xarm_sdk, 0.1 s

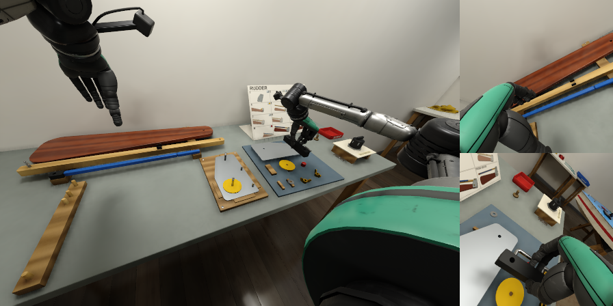R 407 -614 130, -1 -1 -100, -25 -97 1, 19, tips 15 29 124, 24 63 125, 6 63 125, -10 42 56, -22 42 51. L 575 -38 293, 0 0 -100, -100 0 0, 96, tips 15 12 123, 21 -106 124, 4 -106 125, -13 -107 122, -28 -104 102. Base. Head -35 30. Camera 133 -52 446, 64 -50 -58, -57 -82 7
right.set_servo_cartesian([407.0, -613.7, 130.2, 179.5, 0.2, -14.3])
right.set_gripper_position(165)
right.move_thumb(15.2, 29.0, 124.0)
right.move_index(23.9, 62.7, 125.1)
right.move_middle(5.8, 62.7, 124.8)
right.move_ring(-10.0, 41.9, 56.1)
right.move_little(-21.9, 41.8, 50.9)
left.set_servo_cartesian([574.6, -38.2, 292.6, 180.0, 0.1, -90.0])
left.set_gripper_position(850)
left.move_thumb(15.1, 12.0, 123.1)
left.move_index(21.1, -105.7, 124.2)
left.move_middle(4.0, -106.2, 125.3)
left.move_ring(-12.5, -106.9, 121.6)
left.move_little(-28.1, -104.4, 102.2)
base.move(0.0, 0.0, 0.0)
head.move(-35.0, 29.6)

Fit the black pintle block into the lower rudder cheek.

right.set_servo_cartesian([434.7, -570.7, 135.8, 180.0, 0.1, -13.8])
right.set_gripper_position(35)
right.move_thumb(17.2, 49.8, 117.1)
right.move_index(22.3, 51.7, 121.3)
right.move_middle(5.4, 53.4, 120.6)
right.move_ring(-10.5, 41.4, 56.7)
right.move_little(-21.1, 40.9, 51.6)
left.set_servo_cartesian([574.6, -37.9, 292.6, 180.0, 0.1, -90.0])
